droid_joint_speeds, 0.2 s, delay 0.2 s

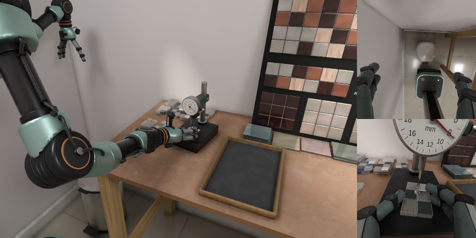R joints -21 32 93 121 16 -4, 511 -474 55, 92 -25 -30, -21 -96 17, 39, tips 0 -29 145, 12 23 145, -12 31 146. L joints 58 0 58 0 -116 90, 657 237 240, 0 0 -100, 0 -100 0, 126, tips 0 75 145, 12 -74 147, -12 -74 147. Torso joints 763. Camera -250 -782 544, 80 37 -47, 42 -91 0

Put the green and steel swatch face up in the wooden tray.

[-0.06, 0.03, 0.06, -0.02, 0.03, 0.05, 0.82, 0.000, 0.000, 0.000, 0.000, 0.000, 0.000, 0.000, 0.000, 0.000, 0.00, 0.00, 0.01, 0.00, 0.00, 0.00, 0.00, 0.000, 0.000, 0.000, 0.000, 0.000, 0.000, 0.000, 0.000, 0.000, 0.000]
